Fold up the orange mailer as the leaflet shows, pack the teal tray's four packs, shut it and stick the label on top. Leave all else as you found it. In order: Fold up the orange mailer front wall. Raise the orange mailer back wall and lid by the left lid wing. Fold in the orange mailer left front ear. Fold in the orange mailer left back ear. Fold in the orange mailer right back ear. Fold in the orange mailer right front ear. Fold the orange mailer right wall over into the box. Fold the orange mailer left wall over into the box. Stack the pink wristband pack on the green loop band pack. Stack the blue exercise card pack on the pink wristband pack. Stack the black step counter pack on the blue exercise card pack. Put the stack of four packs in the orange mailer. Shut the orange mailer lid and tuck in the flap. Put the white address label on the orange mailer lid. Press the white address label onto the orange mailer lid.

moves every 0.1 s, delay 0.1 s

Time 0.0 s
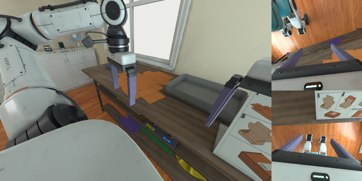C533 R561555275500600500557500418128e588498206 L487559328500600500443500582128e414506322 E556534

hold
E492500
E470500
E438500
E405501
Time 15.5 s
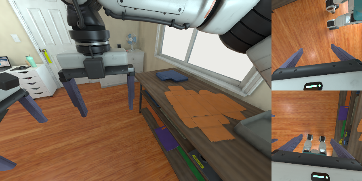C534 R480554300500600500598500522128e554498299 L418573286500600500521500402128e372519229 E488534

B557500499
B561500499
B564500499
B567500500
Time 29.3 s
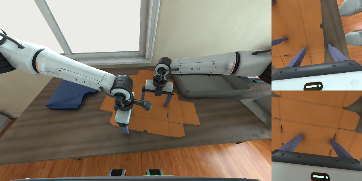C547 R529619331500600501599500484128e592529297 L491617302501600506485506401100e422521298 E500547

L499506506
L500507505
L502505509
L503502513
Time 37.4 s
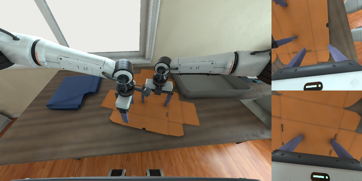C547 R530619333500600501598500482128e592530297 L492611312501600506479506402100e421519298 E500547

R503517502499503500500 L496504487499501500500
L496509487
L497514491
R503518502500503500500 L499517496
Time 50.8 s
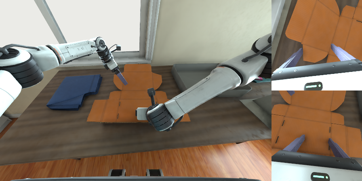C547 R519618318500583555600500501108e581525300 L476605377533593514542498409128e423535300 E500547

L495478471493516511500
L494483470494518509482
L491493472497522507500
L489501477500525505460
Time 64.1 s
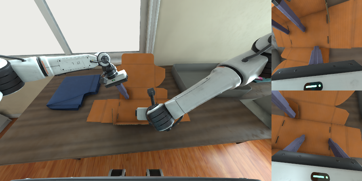C547 R518618318500583556600500501108e581524300 L487615340538592491407537495000e409538295 E500547

L478484487500500502500
L477485494499500504500e486485491
L471482504499501507500e493481494
L465477509499499508540
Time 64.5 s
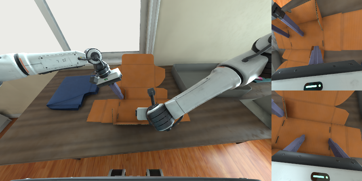C547 R518618318500583556600500501108e581524300 L479608335535593492406535495000e400533291 E500547

L473478501500487507500
L485481489502474506540
L491483484503468506540
L493484484502466506540
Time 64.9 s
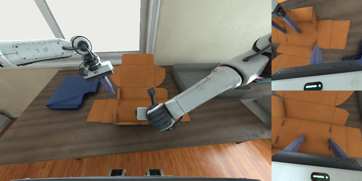C547 R519618318500583556600500501108e581524300 L468598334526597499406525477000e394524285 E500547

L498488485498462505540
L503493487493456503540e506481499
L510498490489451501540e514483506
L514500492487449499540e519488510
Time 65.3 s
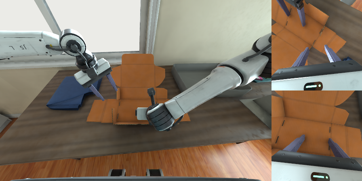C547 R518618318500583556600500501108e581524300 L467592326516598509432518429080e393516281 E500547

L515502494486452498525e517492509
L513503496488460498500
L508509498493477499500
L503515500
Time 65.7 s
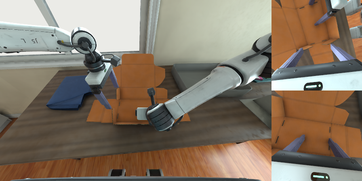C547 R518618318500583556600500501108e581524300 L472592323514599501495502400125e400512285 E500547

L501517502
L500515502500500500475
L500511500
L499512499498500500460
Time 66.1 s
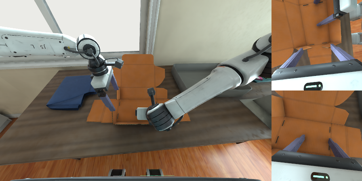C547 R518618319500583556600500501108e581524300 L473597323514599502502502400125e400514287 E500547

L500513498497501500460
L500515498496501501460
L500516499496500501460
L500518499497500500460
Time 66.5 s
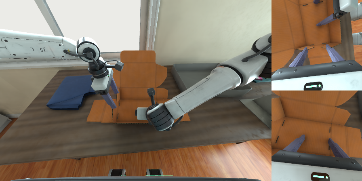C547 R518618319500583556600500501108e581525300 L474598323514599503501503400084e400514287 E500547

R501516500496501500500 L500520500497500500460
L500518500497500501472
L500515501
L500514501499500500500
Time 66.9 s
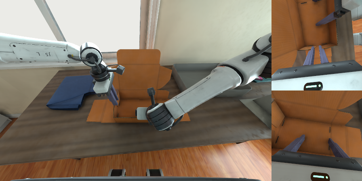C547 R518618318500583555600500501108e581524300 L474602322514599501502501400019e401516288 E500547

hold
hold
hold
L499514500499500500491
L499515500
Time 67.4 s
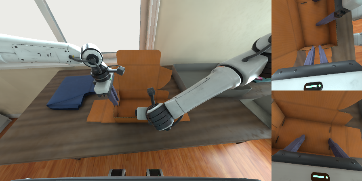C547 R518618319500583556600500501108e581524300 L474602322514599502502501400018e401516288 E500547

hold
L499514501498500501500
hold
hold
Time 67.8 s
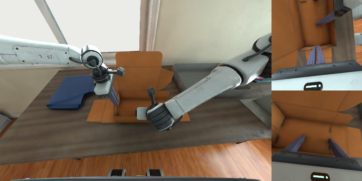C547 R518618319500583555600500501108e581524300 L474604322514599501502501400006e401517288 E500547

hold
hold
R501497500
R503479501496500501473
R511467505498499502500
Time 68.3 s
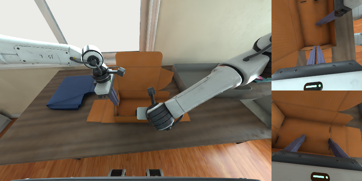C547 R519617318500584554600499501108e582523299 L474604321514599501502501400005e401517288 E500547

R521470505497498503460
R530481507495497505460e553485470
R537490509495497506460e558493463
R540493510495497505460
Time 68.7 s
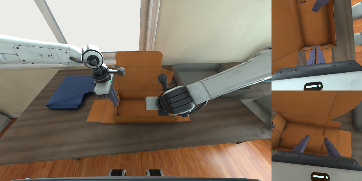C547 R527605320494587550600504504064e599515290 L474604321514599501502500400006e401517288 E500547

R541494511496497504460
R548493514497498503476e549517451
R555494519499499502500e543523450
R551495529503500501500
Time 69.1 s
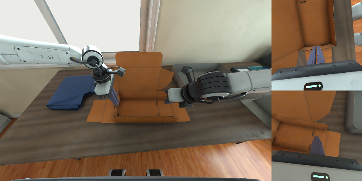C547 R546602324486589544599512507000e622518270 L474604321514599501502500400005e401517288 E500547

R540497541507500500500e514516480
R523499556512500499500e502515502
R508502563516501499500e492510518
R490513544513500501500
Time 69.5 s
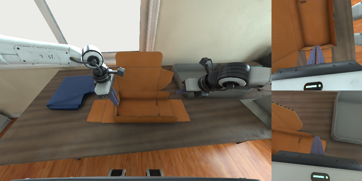C547 R563600342485584553599512509000e630526260 L474604321514599501502501400006e401517288 E500547

R477522518508498502500
R471520504
R470515498501500500500
R479511488497501498500
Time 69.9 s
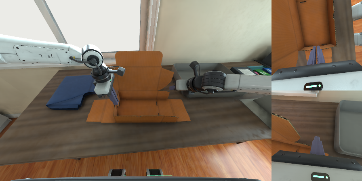C547 R556606353483576563598513512000e625529270 L474603321514599501502501400005e401516288 E500547

R489509478493501498500
R491508473488500501500
R489509471485498503500
R488510470489497504500
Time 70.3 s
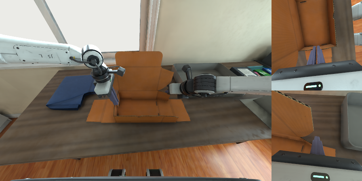C547 R550609345484582556599512509000e622529274 L474604321514599501502501400005e401517288 E500547

R487510469494497504500e504501495
R481511472496497506500
R473511479496496507500
R468510487496496508500
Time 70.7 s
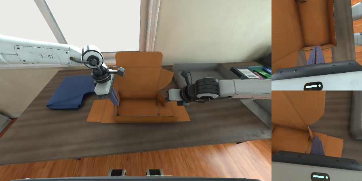C547 R543613332476586545597520512000e623529272 L474604321514599501502500400005e401517288 E500547

R465506496496496508500
R466503507498497507500
R469502515499497505500
R477501520500498503500e482497518
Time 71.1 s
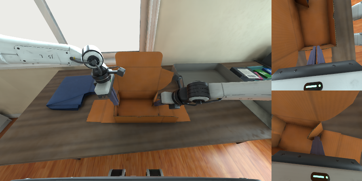C547 R529616330465585540594531516000e618532278 L474604321514599501502500400005e401517288 E500547

R484500521e484497515
R492500514
R499501504
R510500490
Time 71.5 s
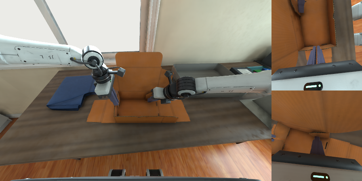C547 R522617337462584539593534517000e612532284 L474604321514599501502500400005e401517288 E500547

R518499479
R521496479500501498500
R523492485499502496500
R530484491497503494500
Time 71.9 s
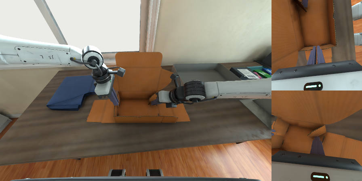C547 R528616330463584539593533517000e618532278 L474604321514599501502501400005e401517288 E500547

R539477493493503492500
R547479486486503491500
R550484478481502492500
R546487476481502493500e511491479
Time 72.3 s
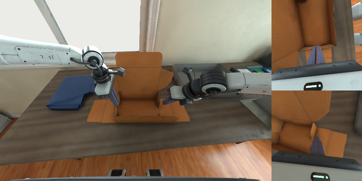C547 R544607325474591532597524510000e625526268 L474604321514599501502500400005e401517288 E500547

R538489479483501494500e506492486
R522494488489500496500
hold
R501501501
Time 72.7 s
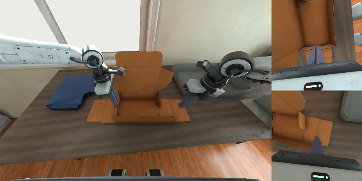C547 R560602316482598511598518504000e629523261 L474604321514599501502501400005e401517288 E500547

hold
hold
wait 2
R500501502
hold
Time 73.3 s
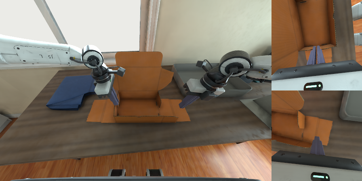C547 R560602316482598510598517503000e629523262 L474604321514599501502501400005e401517288 E500547

hold
hold
R507503480492501499500
R512506460485501498500
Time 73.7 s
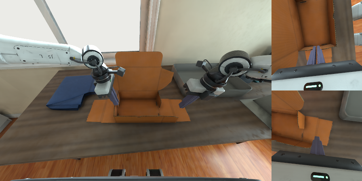C547 R561602315483598509598517503000e629523262 L474604321514599501502500400005e401517288 E500547

R509508450482500497500
R500511448482499497500e500502501
R485514459486500498500e494499512
R472516473492500500500e487497522
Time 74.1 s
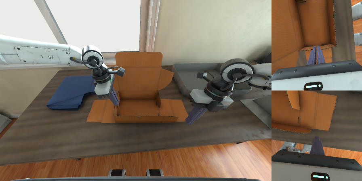C547 R563606294486598484599514499000e630525259 L474604321514599501502501400005e401517288 E500547

R465514488496500500500
R466511500
R476509509
R487507515
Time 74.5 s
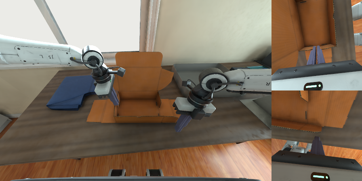C547 R549612290487597480599513498000e623523271 L474604321514599501502500400005e401517288 E500547

R498505526502500501500
R504505535504500501500
R502507538506500503500e497502504
R495508536507501506500e499503502
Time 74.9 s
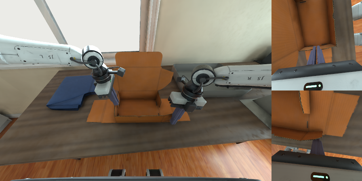C547 R548614301486598483599514499000e619524276 L474604321514599501502501400005e401517288 E500547

R486508532509501508500
R478507527510501509500
R471505520509501509500
R466504511506500509500
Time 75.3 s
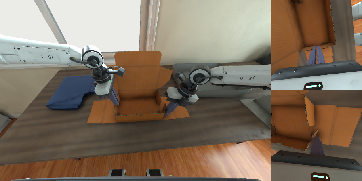C547 R541617314474596495597526500000e618527278 L474604321514599501502501400005e401517288 E500547

R464502500504500509500
R466501491501500507500e494501507
R473500483500500505500
R481500481
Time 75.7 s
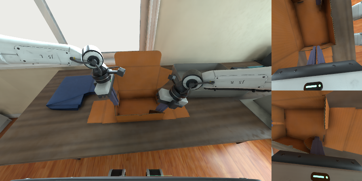C547 R526617312463593500593537502000e615529281 L474604321514599501502501400006e401517288 E500547

R490501486
R498501496
R509500510
R518499521
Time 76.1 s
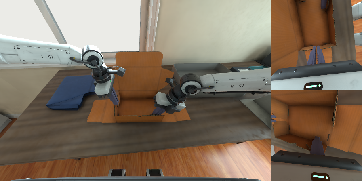C547 R523617308462593500593538502000e614528282 L474604321514599501502501400006e401517288 E500547

R520495520500500498500
R519491513500500495500
R528483508504501493500
R540478506506501491529e518483477
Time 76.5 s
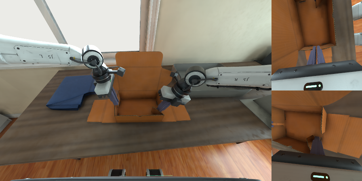C547 R532614315467594501594533502000e616528280 L474604321514599501502501400005e401517288 E500547

R549481509503500489500e514485480
R552487515498500487540e506490490
R552493515495500487540e501492496
R547498512495500488540
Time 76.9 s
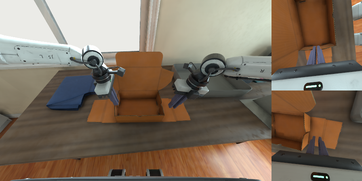C547 R553606320482598503598518502025e622523272 L474604321514599501502501400006e401517288 E500547

R537508508497500490540
R526518504499500493529
R514522501
R505520501
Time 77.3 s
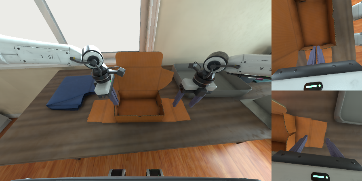C547 R567611322494600500600506502084e622522271 L474604321514599501502501400005e401517288 E500547

R501512501500500499500
hold
hold
hold
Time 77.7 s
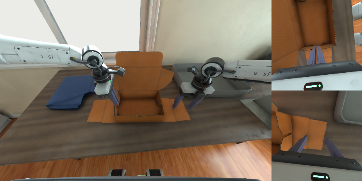C547 R568615322495600500600505502084e622524272 L474604322514599501502501400005e401517288 E500547

R500508503
R500516505
R500515504500499500500
R498509502
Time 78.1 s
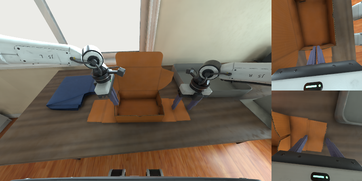C547 R568619323495600500600505502084e622526273 L474604321514599501502501400005e401517288 E500547

R493505501500500500500
R489503501
R488502500
R491501500
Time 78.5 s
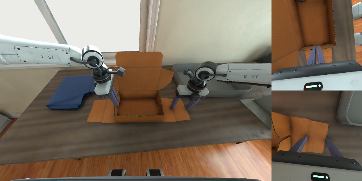C547 R566620324496600500600504502084e620526276 L474604322514599501502501400006e401517288 E500547

R494500500
R494497500e499496500
R494492500
R493487501
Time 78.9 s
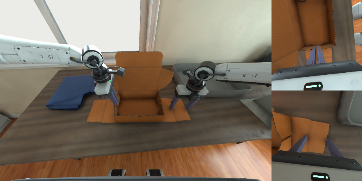C547 R565619323497600500600503502085e619525276 L474604321514599501502501400005e401517288 E500547

R491483501
R489480500
R486480500
R485481500
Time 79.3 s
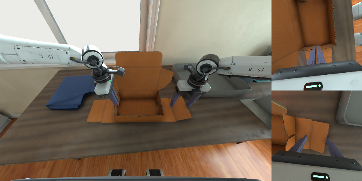C547 R563611323497600500600503502085e619523275 L474604322514599501502501400005e401517288 E500547

R484483500
R486487500
R503494501
R521502501
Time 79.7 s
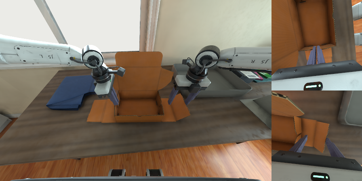C547 R559605323496600500600504502084e617519276 L474604322514599501502501400006e401517288 E500547

R526513501e514508486
R520524501e508509493
R510529501e502508500
R502528500
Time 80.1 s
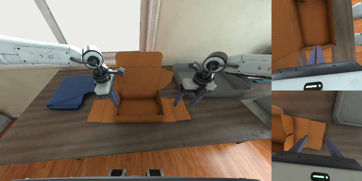C547 R569612324495600500600505502084e622523272 L474604322514599501502501400006e401517288 E500547

R499517500
R499506501
hold
hold
R496503501500500501500
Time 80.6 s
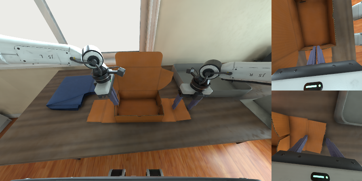C547 R568618324495600500600505502084e621525273 L474604322514599501502501400006e401517288 E500547

R492506501500500502500
R490505501500500503500
R490500501500500504500
R492492500500500505500
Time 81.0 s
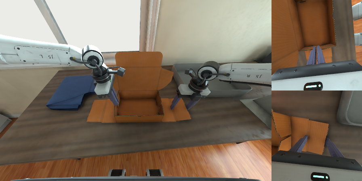C547 R566619324492600500600508502084e621526274 L474604322514599501502501400006e401517288 E500547

R492486500500500506500
R490482500500500507500
R488480500499500508500
R485480500499500510500
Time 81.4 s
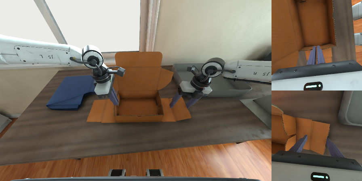C547 R563614324485599500599515502085e623526272 L474604322514599501502501400005e401517288 E500547

R484481500500500512500
R488487500500500518500
R492495500499500524500
R491504501499500526500
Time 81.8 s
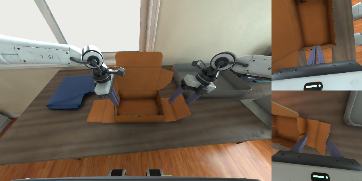C547 R558606323467595500594533502084e627527267 L474604322514599501502501400006e401517288 E500547

R486509501500500525500
R484511501500500520500
R485509501500500514500e501511500
R489500501500500507500e499503501
